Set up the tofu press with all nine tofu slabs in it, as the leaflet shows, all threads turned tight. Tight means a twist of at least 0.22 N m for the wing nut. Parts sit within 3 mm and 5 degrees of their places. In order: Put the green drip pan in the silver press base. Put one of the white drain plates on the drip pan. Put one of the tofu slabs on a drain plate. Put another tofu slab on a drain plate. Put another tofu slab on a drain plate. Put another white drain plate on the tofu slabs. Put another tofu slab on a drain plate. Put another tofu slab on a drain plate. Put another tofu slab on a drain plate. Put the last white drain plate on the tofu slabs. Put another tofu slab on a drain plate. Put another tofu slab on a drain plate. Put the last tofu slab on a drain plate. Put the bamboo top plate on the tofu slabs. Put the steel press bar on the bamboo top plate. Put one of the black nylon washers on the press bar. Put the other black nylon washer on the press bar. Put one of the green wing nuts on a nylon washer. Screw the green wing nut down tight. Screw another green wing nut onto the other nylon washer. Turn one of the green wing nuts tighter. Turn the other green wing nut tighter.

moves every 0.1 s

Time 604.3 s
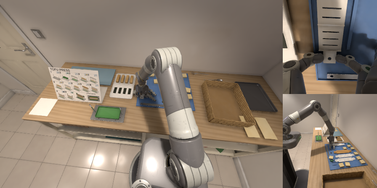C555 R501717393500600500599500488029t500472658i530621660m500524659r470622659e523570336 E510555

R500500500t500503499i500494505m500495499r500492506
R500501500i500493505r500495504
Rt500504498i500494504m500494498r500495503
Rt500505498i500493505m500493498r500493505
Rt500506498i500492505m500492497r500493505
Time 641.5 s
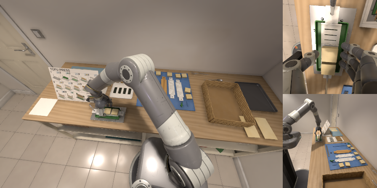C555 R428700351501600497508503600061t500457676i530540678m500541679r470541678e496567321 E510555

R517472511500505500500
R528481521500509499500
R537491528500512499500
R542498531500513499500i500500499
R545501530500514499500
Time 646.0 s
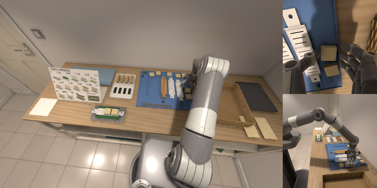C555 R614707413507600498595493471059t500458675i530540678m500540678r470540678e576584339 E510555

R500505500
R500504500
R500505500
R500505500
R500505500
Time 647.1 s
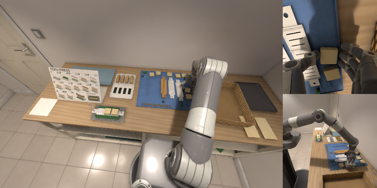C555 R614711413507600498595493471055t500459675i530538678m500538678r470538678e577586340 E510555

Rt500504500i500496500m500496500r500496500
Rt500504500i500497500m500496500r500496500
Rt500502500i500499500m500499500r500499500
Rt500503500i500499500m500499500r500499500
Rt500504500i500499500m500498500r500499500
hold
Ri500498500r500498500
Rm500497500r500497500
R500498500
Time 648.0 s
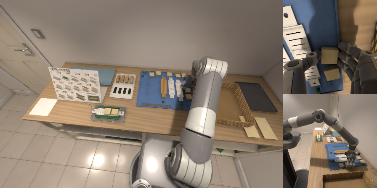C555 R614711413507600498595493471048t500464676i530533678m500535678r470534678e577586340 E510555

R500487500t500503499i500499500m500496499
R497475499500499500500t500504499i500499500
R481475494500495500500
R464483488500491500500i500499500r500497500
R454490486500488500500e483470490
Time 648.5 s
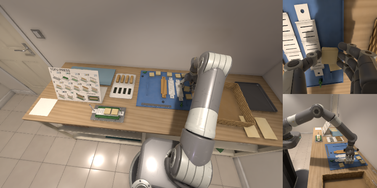C555 R606702411507600499597493478046t500464676i530532678m500534678r470533678e572575336 E510555

R451493485499487500500
R451494485499488501500
R450494486499488501500m500498500
R450494485499488501500r500499499
R450494485500488501500t500502500
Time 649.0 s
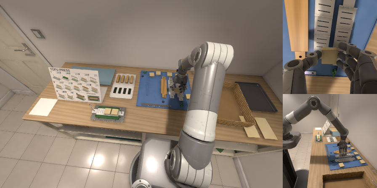C555 R578699402507600500600493502046t500465675i530531678m500533678r470533678e561562331 E510555

R451494485500487500500
R451494485499487500500t500501500
R450494485499488501500i500501500m500499500r500499500e484487491
R450494485499488501500
R451494485499487501500
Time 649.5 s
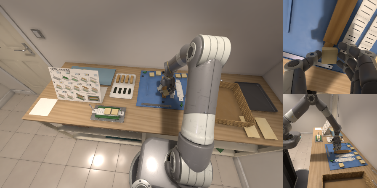C555 R551695394506600502596494526046t500464676i530532678m500533678r470533678e550554326 E510555

R450495485500487501500
R451494485500488500500
R451494484499488500500
R450494485499488501500
R451495485500488501500
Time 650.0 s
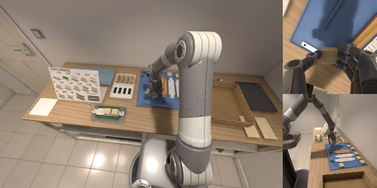C555 R524692386505600502588495548046t500464676i530532678m500533678r470533678e539549322 E510555

R451494485500487500500
R450494485500487500500
R450495485500488501500e484498495
R451495485500488501500e485499496
R452494485500487500500e482500495
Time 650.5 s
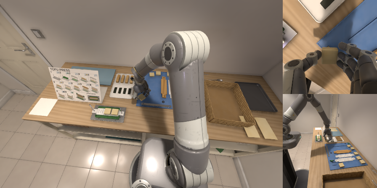C555 R496690378504600504574495567046t500464676i530532678m500533678r470533678e528547318 E510555

R451494485500487500500e480501495
R450494485500488500500e480502496
R450494485500488500500e480503497
R451494485500487500500
R451494485501487500500
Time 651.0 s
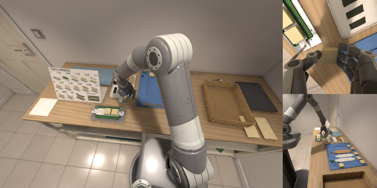C555 R469686370503600505555494583046t500464676i530532678m500533678r470533678e517549316 E510555

R450494485501488500500
R450494485500488500500
R451494485500487500500
R451494485501487500500
R451494485501488501500
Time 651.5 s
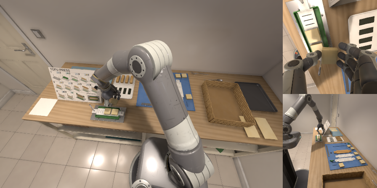C555 R442683361502600507534493594046t500464676i530532678m500533678r470533678e504553313 E510555

R451495485500488501500
R451494486500487500500
R453494486501488500500
R462496488501490500500e482514499
R474497491500493500500
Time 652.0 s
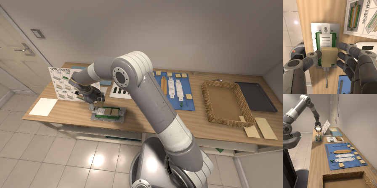C555 R416680354501600508512492599046t500464676i530532678m500533678r470533678e492560312 E510555

R487498497500497501500
hold
hold
hold
R501510499500499500500
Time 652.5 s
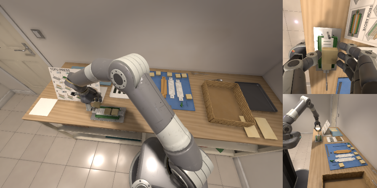C555 R413680353500600508509492599046t500464676i530532678m500533678r470533678e490562312 E510555

R501522499
R500532499500499500500
R500535499500498500500
R500533499
R500528500
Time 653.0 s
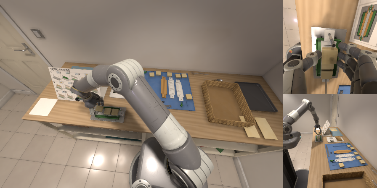C555 R413696352501600508507492600046t500464676i530532678m500533678r470533678e486570315 E510555

R501521500500499501500
R501514500500499500500r500499500
R501508499t500501500m500499500r500499500
R500503499t500499500i500501500m500501500r500501500
R500501500t500498500i500503500m500502500r500502500
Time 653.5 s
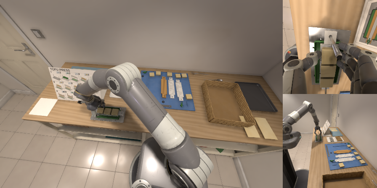C555 R413704352501600507506492600046t500464676i530532678m500534678r470533678e484574316 E510555

Rt500496500i500504500m500504500r500504500
Rt500495500i500505500m500505500r500505500
Rt500494500i500506500m500506500r500506500
Ri500505500m500504500
hold
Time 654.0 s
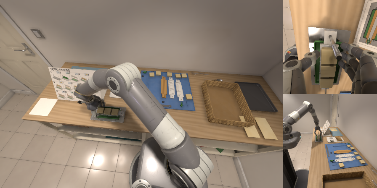C555 R413704353501600508506492600058t500458676i530539678m500540678r470539678e484574316 E510555

R500497500
R500485500
R503472499t500505500i500495500m500495500r500495500
R512466500t500512500i500488500m500488500r500488500
R524467501m500488500r500488500
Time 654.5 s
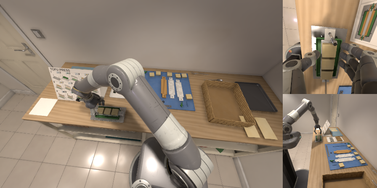C555 R415694353500600508506492600053t500461676i530536678m500536678r470536678e488567315 E510555

R537472502t500512500i500489500m500488500r500488500e531469498
R546477503499501500500t500512500i500489500m500488500r500488500
R549480503t500512500i500489500m500489500r500489500
R550481502t500502500i500499500m500499500r500499500
R550484502t500504498i500498499m500498499r500498499
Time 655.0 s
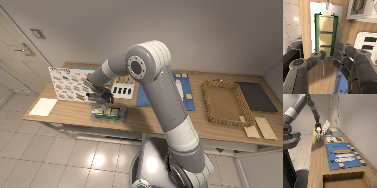C555 R439681354500600508506492600021t500477676i530521678m500520678r470520678e506550311 E510555

R551486503498500499500t500501500i500500501m500499500r500499500
R552488503t500504499i500497500m500496500r500496500
R552491503t500504500m500497500r500497500
R552494502t500502501i500497500
R552496502499501500500t500501500
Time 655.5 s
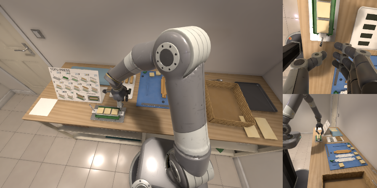C555 R467675355500600506506494600016t500480675i530519678m500518678r470518678e523539305 E510555

R553498503498501500500t500502499i500498499m500498499r500498499
R553500503t500501500i500499500m500499500r500499500
R553500502t500503500i500499500m500498500r500498500
R553500502t500502500i500499500m500499500r500499500e525493491
R553500502499500499500t500499500i500501500m500501500r500501500
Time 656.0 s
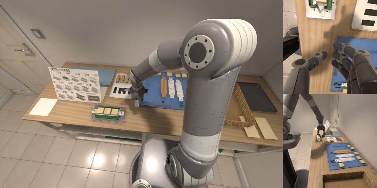C555 R496675356499600505507495600012t500482675i530517678m500517678r470517678e538533299 E510555

R553500503i500500501m500501500r500501500
R552501503499501500500i500500501
R552503503499501500500
R552507502i500499499
R552510503499501499500i500500499
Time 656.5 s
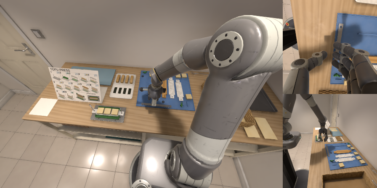C555 R525676358499600503508497600014t500480675i530517679m500517678r470517678e549532296 E510555

R551514502
R549518502
R547522502499500500500
R546525502
R545528503
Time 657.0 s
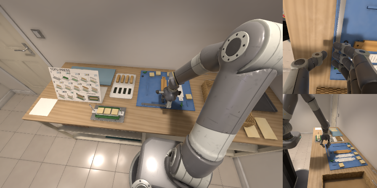C555 R552687359499600501508499600014t500480675i530517678m500517678r470517678e561537302 E510555

R543530502500501499500
R542530502
R540528502
R533522502500500499500e523517511
R522516501e517513507
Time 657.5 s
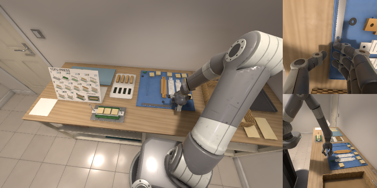C555 R573702360500600500509500600014t500480675i530518678m500517678r470517678e574547311 E510555

R511508500e506506504
R502502500500500500500e500501502
R499499500
hold
R500501500
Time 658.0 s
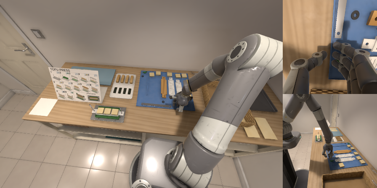C555 R576704360500600500509500600014t500480675i530518678m500517678r470517678e576549312 E510555

R500509500
R500516500
R500517500
R500514499
R500510496
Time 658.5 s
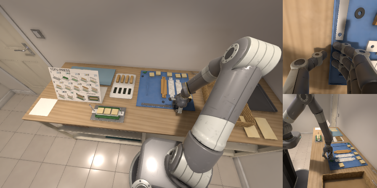C555 R576711360500600500509500600014t500480675i530518678m500517678r470517678e577553317 E510555

R501506494
R502503491
R503502486t500500501
R504502479
R505503472i500497500m500497500r500497500
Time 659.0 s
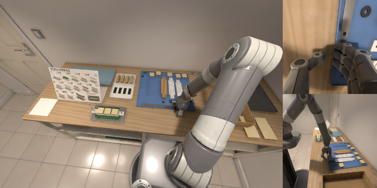C555 R577712355500600502509498600018t500480676i530521678m500521678r470520678e577552316 E510555

R505504469i500495500m500496500
R505504470m500495500r500496500
R505504471i500494499r500496499
R505504471m500495499r500496499
R505504470m500495499
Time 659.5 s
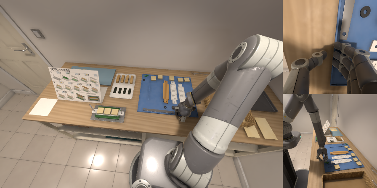C555 R580712342500600502509498600016t500480676i530519679m500519679r470518678e578548311 E510555

R505504470i500494499r500496500
R505504470
R505504472i500495499m500496499
R503504476i500495498r500498499
R502504481
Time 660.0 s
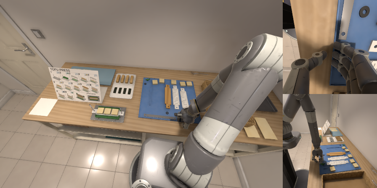C555 R582712329500600502509498600014t500480676i530517678m500516678r470516678e578546308 E510555

R501504488i500496498
hold
Ri500497499m500499500r500501500
hold
R500501497r500502501
R501493498i500498500m500500499
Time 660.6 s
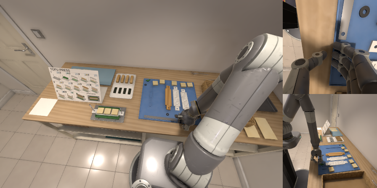C555 R582712327500600501509499600013t500480676i530517678m500516678r470516677e578546308 E510555

R501485501499502500500i500497499m500500499
R502482507499506500500i500499500m500501500r500501500
R503484511499510500500i500502500
R504486514500512500500
R504486514500513500500
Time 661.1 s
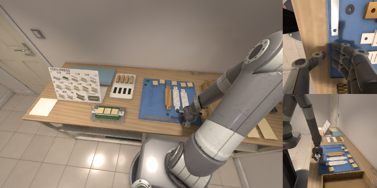C555 R584704331500600500522499597014t500480676i530516678m500517678r470517678e577541300 E510555

R504486513500514500500
R505487513500514500500
R505487513500514500500
R504487513500513500500
R503489511500510500500
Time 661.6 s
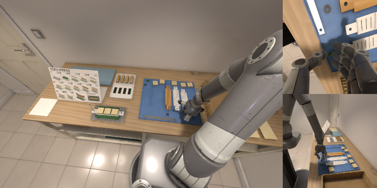C555 R586696338500600500547500588014t500480676i530517678m500517678r470517678e575538297 E510555

R502492508500507500500
R501496504500504501500
hold
R501500500500500500500
R500500500
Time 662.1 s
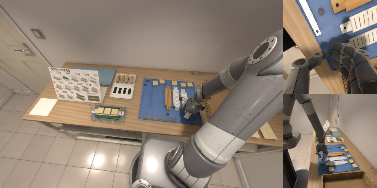C555 R587694340500600500553500585014t500480676i530517678m500517678r470517678e574537296 E510555

hold
Ri500502501m500501501r500501501
Rt500490503i500520506m500513504r500519505
Rt500463508i500557505m500530506r500556504
Rt500445505i500587490m500554504r500586490
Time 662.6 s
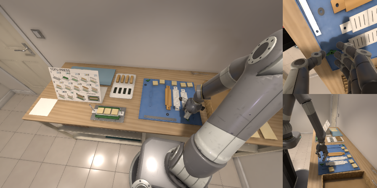C555 R587694340500600500553500585034t500471679i530536684m500528682r470536683e574537296 E510555

Rt500444500i500584477m500558498r500585477
Rt500458494i500556475m500537496r500556475
Rt500473492i500526483m500524494
Rt500485494i500510492m500512496r500511491
Rt500493497i500505496
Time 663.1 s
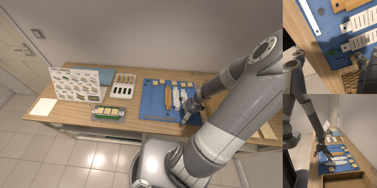C555 R587694340500600500553500585152t500412678i530621661m500587679r470621660e574537296 E510555

R501501503500502500500t500500498m500497499
R504503514500510500500t500510499m500489499
R508505526500519500500m500489500e504511516
R512508537500527500500t500511499m500489499
R514509544500533500500t500508500m500489500
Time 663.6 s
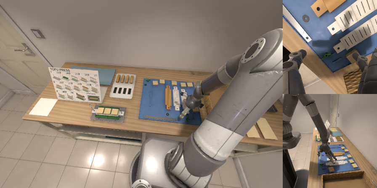C555 R590696351500600500574500568134t500420676i530623659m500577678r470625657e575542303 E510555

R515510548500535500500t500507500m500489500
R515510548501535499500t500506500m500488500
R514509547501534499500t500507500m500488500
R513508544501532499500t500507500m500488500
R511507535501526500500t500508499m500488500
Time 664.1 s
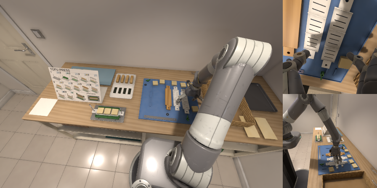C555 R598701376500600499600500508106t500430676i530623659m500559678r470625657e573555321 E510555

R508505525501518500500t500508499m500488500
R505502512501508499500t500509500m500488496
Rt500509500m500488490
Rt500510500m500494494
R500500499500500500500t500510500m500496493
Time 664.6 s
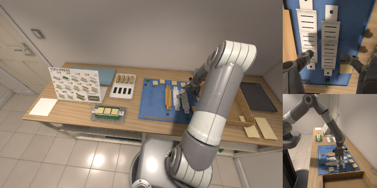C555 R600703383500600500600500492076t500441676i530623659m500541671r470625657e572559325 E510555

Rt500510500
Rt500511494
Rt500512489
Rt500504499i500501499m500497499r500499501
Rt500501504i500498502m500495499r500493506
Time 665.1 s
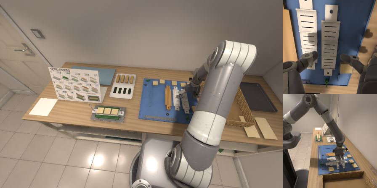C555 R600703383500600500600500491059t500457669i530623659m500539667r470624657e572559325 E510555

R500501500t500500499i500502498m500500499r500501500
R500506500t500503496m500501500r500501499
R500510500t500504495i500501499m500498499r500499501
R500511500t500501495i500503497m500502500r500502498
R500511500i500504496
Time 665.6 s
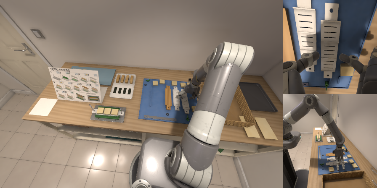C555 R600707383500600500600500491054t500459668i530621661m500536666r470622659e573561326 E510555

R500511500m500503501
R500512500
R500512500t500500499
R500512500
R500510500
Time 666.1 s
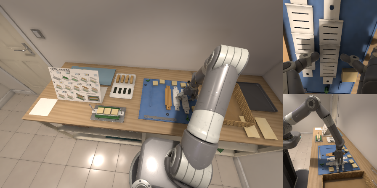C555 R600713383500600500600500491057t500459665i530621660m500539667r470625657e574565329 E510555

R501506500
R503503499t500499500
R505503499
R505503499e507502499
R505503499
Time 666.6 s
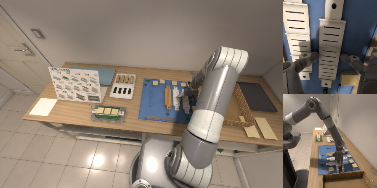C555 R602715383500600500600500491058t500458664i530621660m500539667r470625657e576567329 E510555

R506503499
R505504499
Rt500501501
Rt500504497i500504497m500498497
Rt500504499i500503498m500496499r500498502
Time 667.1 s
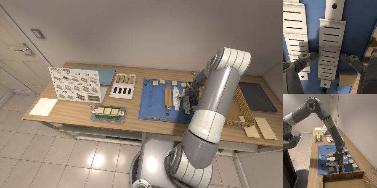C555 R603716383499600500600501491058t500458664i530622660m500539666r470625657e578567329 E510555

Rt500505499i500498501m500495499r500494505
R501503500i500494505m500496500r500493506
Rt500503500i500493506r500492506
R501504500i500497502r500492506
Ri500499501m500497499r500492506
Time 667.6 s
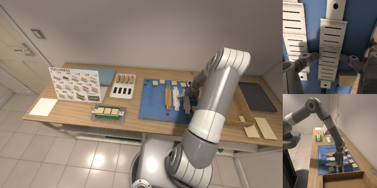C555 R604716383500600500600500491053t500460663i530615665m500536665r470616664e578568329 E510555

hold
Ri500497502r500493505
Rt500504499i500499501r500494504
hold
Ri500499501m500496499r500495503
R500502500i500499500
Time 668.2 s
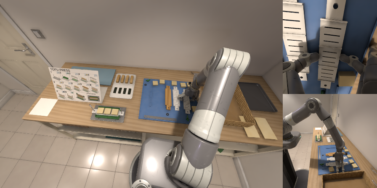C555 R604716383500600500600500491053t500460662i530614666m500536665r470609669e578568330 E510555

R500501500m500497499r500495503
hold
Rt500505500m500495499
R498501500t500508498i500503498m500490497r500495503
Ri500501499m500489497r500493504
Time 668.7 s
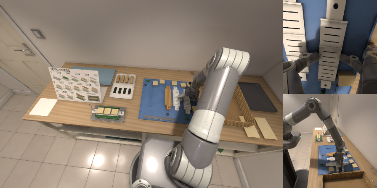C555 R604716383501600500600499491052t500461662i530609669m500536665r470607670e577568330 E510555

R498501500i500500499r500492504
Ri500499500m500490497
R497500500r500492505
Ri500501500r500492504
hold
